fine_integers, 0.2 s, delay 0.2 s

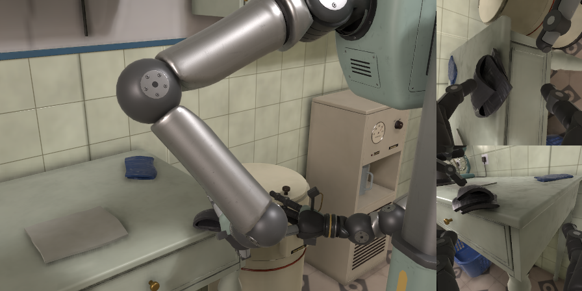R 224 237 840, 56 83 -1, 83 -56 0, 126, tips 0 -76 144, 23 102 130, 0 74 147, -23 103 129. L 175 348 864, 83 -19 -52, -55 -16 -82, 80, tips 0 49 145, 23 -100 131, 0 -48 147, -23 -102 129. Camera -634 701 1393, 87 -34 -34, -37 -93 0
22400,23666,84020,-16378,-8715,-16249,12610,0,-7579,14440,2303,10169,13006,0,7399,14698,-2303,10256,12917,17457,34824,86370,-17252,16326,-11414,7975,0,4949,14507,2303,-10047,13111,0,-4796,14651,-2303,-10230,12936

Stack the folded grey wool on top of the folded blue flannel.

22433,23683,84006,-16388,-8707,-16243,12610,0,-7585,14434,2303,10406,12744,0,7435,14723,-2303,10221,12914,20271,35832,86119,-17241,16301,-11371,8028,0,4984,14505,2303,-10269,12887,0,-4828,14651,-2303,-10224,12943
